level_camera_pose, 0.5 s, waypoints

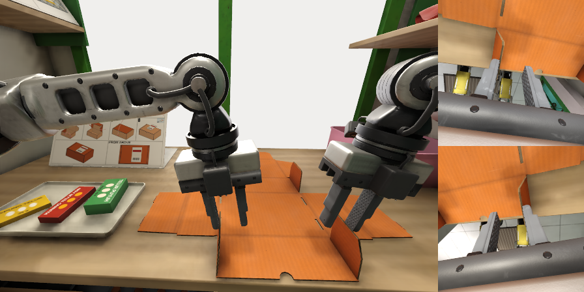R 197 209 218, -17 99 2, 99 17 -2, 34. L 17 209 221, 18 98 0, 98 -18 -2, 34. Base. Head 6 21. Camera 292, 0 36 93, 100 0 0
R549552304483599502599517498034 L504552305518598500598482498034 B500500500 E500500

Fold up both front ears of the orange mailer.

R540562305465594501594535497035 L514562305535594499594465498036
